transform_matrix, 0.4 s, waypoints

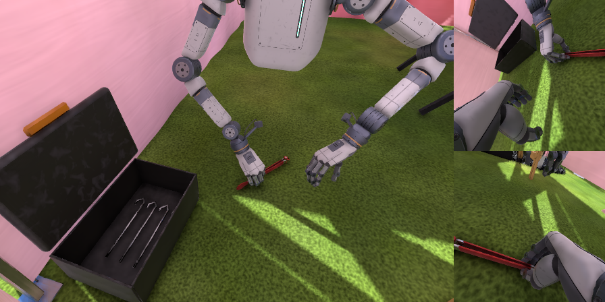R 219 3 19, -19 19 -96, 71 71 0, 5, tips 14 30 124, 23 48 125, 5 51 124, -12 62 121, -28 64 109. L 298 208 158, 25 8 -97, -35 94 -1, 57, tips 15 -10 124, 21 -83 125, 4 -83 126, -12 -83 122, -28 -85 109. Camera 905 53 760, -72 -19 -67, -26 96 1
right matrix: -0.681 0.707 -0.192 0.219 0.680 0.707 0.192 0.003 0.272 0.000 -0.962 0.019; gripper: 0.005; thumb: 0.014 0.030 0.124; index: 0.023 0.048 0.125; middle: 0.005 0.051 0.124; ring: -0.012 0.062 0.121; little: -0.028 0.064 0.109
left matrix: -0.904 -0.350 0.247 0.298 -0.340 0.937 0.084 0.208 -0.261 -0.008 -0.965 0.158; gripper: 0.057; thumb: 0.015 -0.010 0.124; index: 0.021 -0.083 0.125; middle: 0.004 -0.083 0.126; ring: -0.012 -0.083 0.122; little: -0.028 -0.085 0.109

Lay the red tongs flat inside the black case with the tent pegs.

right matrix: -0.637 0.749 -0.180 0.224 0.721 0.662 0.204 0.011 0.273 0.000 -0.962 0.020; gripper: 0.000; thumb: 0.018 0.050 0.117; index: 0.020 0.038 0.120; middle: 0.005 0.040 0.118; little: -0.027 0.064 0.109
left thumb: 0.015 -0.011 0.124; little: -0.027 -0.085 0.109
